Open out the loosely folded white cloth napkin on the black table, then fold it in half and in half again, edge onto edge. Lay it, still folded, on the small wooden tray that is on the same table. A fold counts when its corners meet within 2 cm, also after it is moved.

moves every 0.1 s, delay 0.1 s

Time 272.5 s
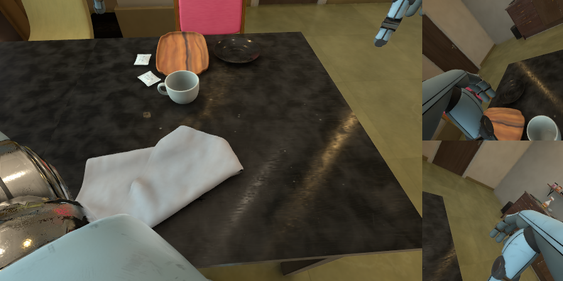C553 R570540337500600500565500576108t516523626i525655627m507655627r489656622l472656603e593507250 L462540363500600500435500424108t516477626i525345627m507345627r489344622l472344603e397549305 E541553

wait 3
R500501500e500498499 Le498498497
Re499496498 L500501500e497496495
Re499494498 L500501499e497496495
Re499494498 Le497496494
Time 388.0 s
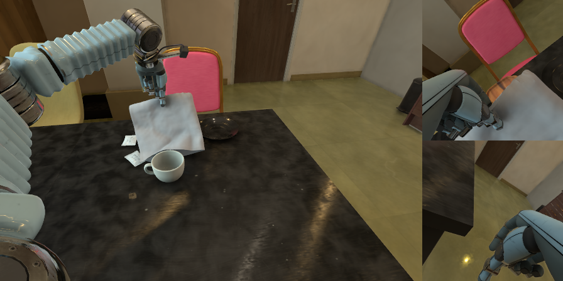C536 R614624271496600493527508596023t517556628i516622628m506569581r491563571l479561562e612518191 L459580410505596474517474405000t518420626i518405626m507431580r490435557l478438551e421537324 E536536

L494525529510500502500
L494526528511500502500
L495526526511500502500
L495526523510500502500e506514502
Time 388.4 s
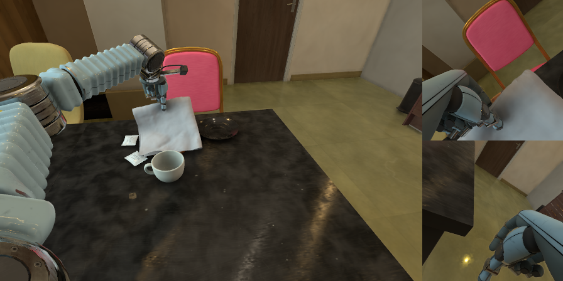C536 R614624271496600493527508596023t517556628i516622628m506569581r491563571l479561562e613518191 L456591424502599486518486403000t518420626i518405626m507431580r490435557l478438551e425544327 E536536

L496526521509500501500
L497525519509500501500
L498525517508500501500
L498524515507500501500
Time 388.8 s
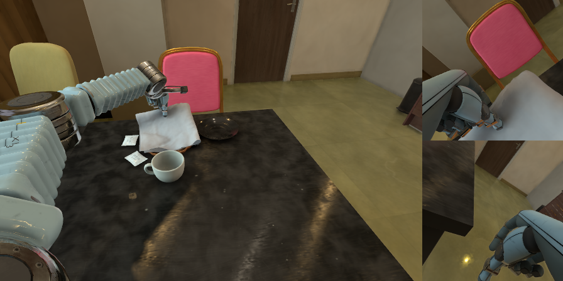C536 R614625271496600493527508596023t517556628i516622628m506569581r491563571l479561562e612518191 L454604435500600500518500402000t518420626i518405626m507432580r490435557l478438551e430553328 E536536

L498519512506500501500
L499514508505500501500
L500507504
hold
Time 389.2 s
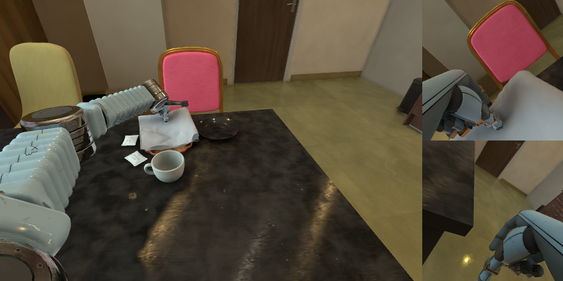C536 R614625271496600493527508596023t517556628i516622628m506569581r491563571l479561562e612518191 L453611440499600507518507402000t518420626i518405626m507432580r490435557l478438551e433557329 E536536

L500499500
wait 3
Lt500484494i503516495m500501497r500500501l501500501
L500500500t498499499i500500499m500501498r500500502l502502504
Lt498514501i498482501m500500501r500501507l501501506
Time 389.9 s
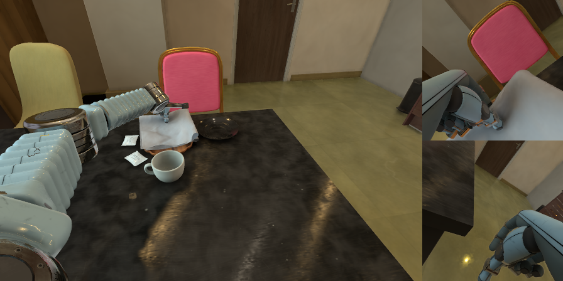C536 R614625271496600493527508596023t517556628i516622628m506569581r491563571l479561562e613518191 L453612440498600508518508402000t518421626i518405626m507431580r490435558l478438551e433558329 E536536

L500500500t498520501i497475501m500500502r500501508l501501506
Lt498518501i498478501
L499499502t499509500i500490500m500500501l501500502
L499499504i500498500r500500503l501500502
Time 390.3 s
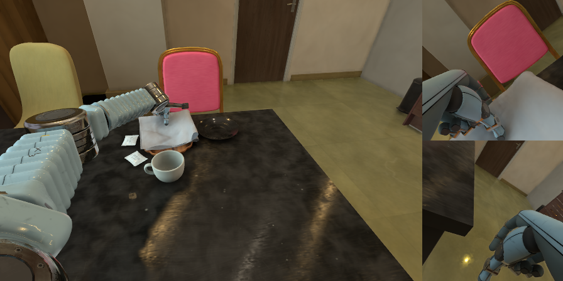C536 R614625271496600493527508596023t517556628i516622628m506569581r491563571l479561562e613518191 L453612440498600508518508402015t517438628i516382628m507431581r490436566l479439558e434558329 E536536

L499499506l501500502
L499498506r500500503l501500502
L499496506r500500502l501500502
L499494505r500500502l501500502
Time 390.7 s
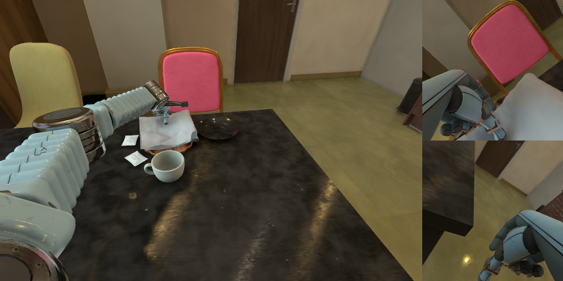C536 R614625271496600493527508596023t517556628i516622628m506569581r491563571l479561562e613518191 L453612443498600508518508402019t517441627i516380628m506431581r490436569l479439561e438558331 E536536

L499494504
L499491504r500501502
L499487502r500501501
L500483499
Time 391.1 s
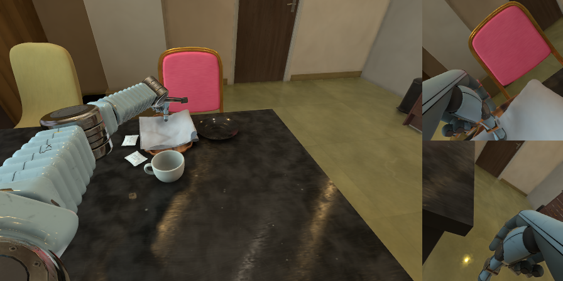C536 R614625271496600493527508596023t517556628i516622628m506569581r491563571l479561562e612518191 L452609445498600508518508402019t517441627i516380628m506431581r491437571l479440563e439557331 E536536

L500478496
L497471491499500500500
L494467484498501500500t499501500i500499500
L486473473496502499500e463476486
